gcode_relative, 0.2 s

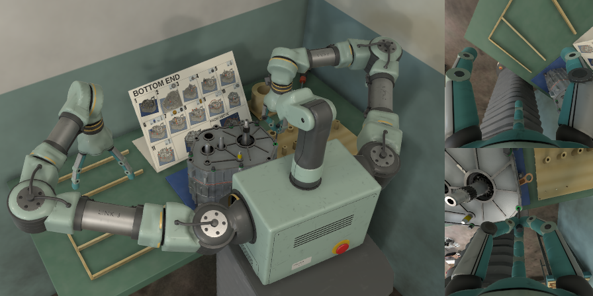R 410 -171 252, 0 0 -100, -58 -82 1, 1, tips 0 -8 146, 8 4 146, -7 4 147. L 409 369 312, 0 0 -100, 98 -19 0, 142, tips 0 82 146, 71 -41 147, -71 -41 147. Base. Camera -555 472 1295, 64 -30 -70, -42 -91 0

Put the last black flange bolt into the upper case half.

T1 G91 G1 X0.4 Y0.5 Z-4.7 A-0.1 B0.4 C0.0 S0.0
